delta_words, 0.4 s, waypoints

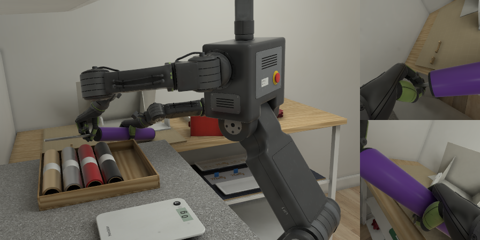R -279 536 1562, -42 91 -1, -69 -31 65, 19, tips 15 25 123, 21 65 124, 4 52 124, -12 56 120, -28 73 109. L -384 463 1413, -4 100 -6, 94 1 -35, 0, tips 16 -43 123, 24 -51 125, 6 -48 124, -10 -43 56, -22 -42 51. Base. Camera 579, -1 28 96, 100 5 0

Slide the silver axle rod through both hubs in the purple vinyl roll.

R up 2 near 1 tipaway 0 close 15t501523495i500494499m500498499r500498499l500499500 L right 1 down 1 away 1 tipaway 1 tipright 1 open 2t500506500i501493500m500494500r500500500l500500500 B500500500
